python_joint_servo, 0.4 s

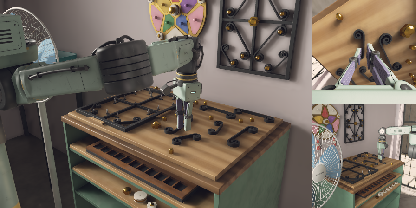R joints 85 104 -91 108 103 -85 47, 638 -240 68, -1 0 -100, 43 90 0, 14. Torso joints 618. Base. Camera -83 -759 477, 70 62 -36, 66 -75 -2
arm.servo_j([1.477, 1.809, -1.596, 1.880, 1.796, -1.480, 0.829])
arm.gripper.move(0.014)
torso.move(0.618)
base.move(0.000, 0.000, 0.000)

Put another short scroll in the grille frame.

arm.servo_j([1.476, 1.800, -1.605, 1.887, 1.779, -1.468, 0.836])
